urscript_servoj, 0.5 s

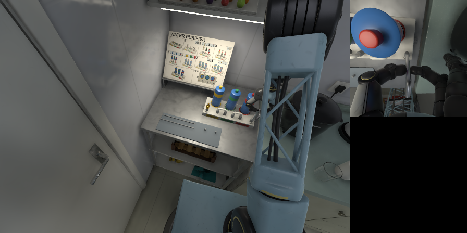R joints -16 41 -31 105 23 43 67, 688 -98 934, -5 -6 -100, -6 -100 6, 6, tips 0 -16 156, 30 95 176, 0 13 159, -30 103 173. Torso joints 531. Base. Camera 9 223 1673, 57 15 -81, 25 -97 0
servoj([-0.2718, 0.7081, -0.5332, 1.8412, 0.4076, 0.7531, 1.1682])
rq_move(246)
set_thumb([0.000, -0.016, 0.156])
set_index([0.030, 0.095, 0.176])
set_middle([0.000, 0.013, 0.159])
set_ring([-0.030, 0.103, 0.173])
set_torso([0.531])
set_base([0.000, 0.000, 0.0000])

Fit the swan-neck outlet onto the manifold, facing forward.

servoj([-0.2773, 0.7038, -0.5405, 1.8334, 0.3985, 0.7704, 1.1762])
rq_move(255)
set_thumb([0.000, 0.001, 0.147])
set_middle([0.000, -0.016, 0.140])
set_ring([-0.030, 0.108, 0.170])
set_base([0.000, 0.000, 0.0001])
